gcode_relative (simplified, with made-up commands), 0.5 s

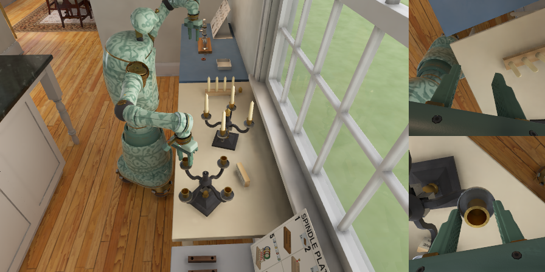R 326 -712 176, 3 -2 -100, -75 66 -4, 44. L 409 216 337, 0 0 -100, 82 -58 0, 44. Base. Camera 346 -1482 1023, 6 73 -68, 100 -8 0

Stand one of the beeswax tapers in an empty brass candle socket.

T1 G91 G1 X-0.4 Y0.3 Z16.9
